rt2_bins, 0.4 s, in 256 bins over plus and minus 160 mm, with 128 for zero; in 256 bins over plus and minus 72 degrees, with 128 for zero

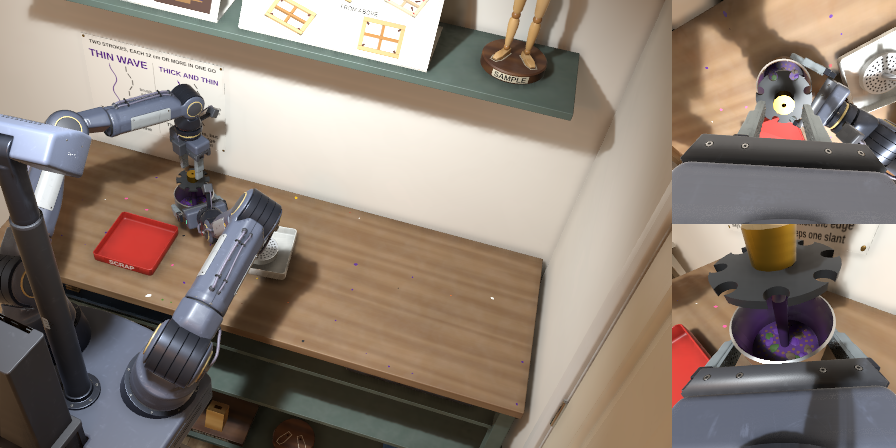R 627 124 43, 57 71 -41, 78 -62 0, 107. L 627 125 172, 0 0 -100, -32 -95 0, 50. Base. Camera -615 -737 1520, 66 23 -72, 41 -91 8

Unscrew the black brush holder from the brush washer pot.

0 128 128 128 128 128 128 29 128 128 113 128 128 128 139 128 128 128
